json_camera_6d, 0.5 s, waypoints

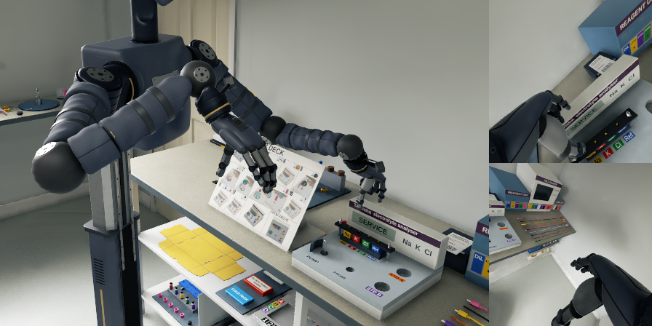R 2 30 1056, -3 92 39, 89 20 -41, 96, tips 15 -12 123, 21 106 124, 4 106 125, -13 107 122, -28 104 102. L 383 119 1556, -4 91 41, -83 19 -52, 48, tips 15 -4 124, 15 -90 126, 6 -44 74, -10 -40 66, -21 -39 60. Base. Camera 894, 3 -92 -39
{"right": {"position": [0.002, 0.030, 1.056], "rotation": [0.451, -0.334, 0.828, 0.892, 0.201, -0.406], "gripper": 0.096, "thumb": [0.015, -0.012, 0.123], "index": [0.021, 0.106, 0.124], "middle": [0.004, 0.106, 0.125], "ring": [-0.013, 0.107, 0.122], "little": [-0.028, 0.104, 0.102]}, "left": {"position": [0.383, 0.119, 1.556], "rotation": [0.555, 0.359, -0.751, -0.831, 0.193, -0.522], "gripper": 0.048, "thumb": [0.015, -0.004, 0.124], "index": [0.015, -0.090, 0.126], "middle": [0.006, -0.044, 0.074], "ring": [-0.010, -0.040, 0.066], "little": [-0.021, -0.039, 0.060]}, "base": [0.000, 0.000, 0.000]}

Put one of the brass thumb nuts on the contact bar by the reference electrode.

{"right": {"position": [0.002, 0.029, 1.057], "rotation": [0.452, -0.332, 0.828, 0.892, 0.200, -0.406], "gripper": 0.096, "thumb": [0.015, -0.012, 0.123], "index": [0.021, 0.106, 0.124], "middle": [0.004, 0.106, 0.125], "ring": [-0.013, 0.107, 0.122], "little": [-0.028, 0.104, 0.102]}, "left": {"position": [0.418, 0.072, 1.674], "rotation": [0.205, 0.405, -0.891, -0.978, 0.052, -0.201], "gripper": 0.032, "thumb": [0.015, -0.016, 0.124], "index": [0.015, -0.078, 0.125], "middle": [0.006, -0.043, 0.074], "ring": [-0.010, -0.040, 0.066], "little": [-0.021, -0.039, 0.059]}, "base": [0.000, 0.000, 0.000]}
